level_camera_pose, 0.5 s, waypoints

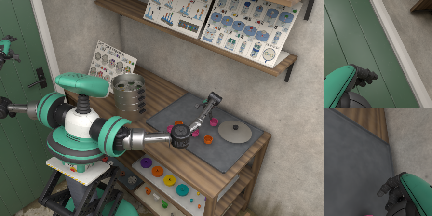R 288 1162 1384, 20 98 3, -28 3 96, 41, tips 15 8 124, 15 85 125, 6 43 75, -10 40 67, -21 39 60. L -770 743 1412, 9 62 78, 20 75 -63, 96, tips 15 12 123, 21 -106 124, 4 -106 125, -13 -107 122, -28 -104 102. Base. Camera 2052, 0 63 78, 100 0 0
R572790596520598503472503596041t500500500i500500500m500500500r500500500l500500500 L307686603509562578520575437096t500500500i500500500m500500500r500500500l500500500 B500500500

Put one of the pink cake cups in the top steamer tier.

R581797594522597501486502599041
